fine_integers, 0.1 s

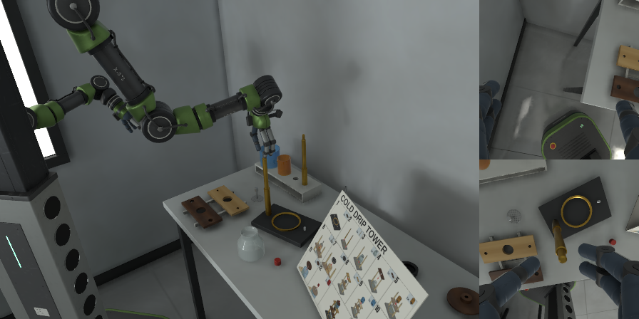R 366 -601 1015, -5 -4 -100, -74 -67 7, 44, tips 0 -31 146, 12 30 146, -12 30 147. L 524 -57 998, 28 -29 -91, -59 -80 7, 126, tips 0 75 145, 12 -74 147, -12 -74 147. Base. Camera -876 -884 1690, 84 25 -48, 23 -97 -10
36635,-60057,101494,28150,-12528,-454,4368,0,-3083,14554,1152,2983,14647,-1151,3006,14654,52377,-5732,99815,27594,-8861,5429,12610,0,7519,14543,1151,-7409,14653,-1151,-7409,14653,0,0,0

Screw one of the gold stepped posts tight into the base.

36658,-60031,98557,28139,-12517,-444,3395,0,-2636,14554,1151,2535,14647,-1151,2558,14654,52382,-5745,99807,27589,-8858,5440,12610,0,7519,14542,1151,-7410,14652,-1151,-7410,14652,0,-5,-1
